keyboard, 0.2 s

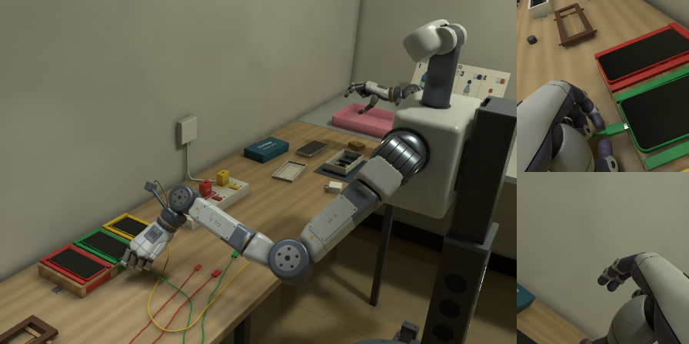R 404 673 2026, -66 70 27, -65 -71 27, 69, tips 15 5 124, 23 88 126, 6 89 125, -10 40 66, -22 40 59. L -282 864 1191, -31 93 20, 55 0 84, 6, tips 17 -32 107, 18 -62 108, 6 -43 73, -10 -39 64, -22 -40 57. Base. Camera 894, 2 44 90, 100 -5 0

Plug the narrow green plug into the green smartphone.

R> x1 L> ring 0 0 1 little 0 0 2
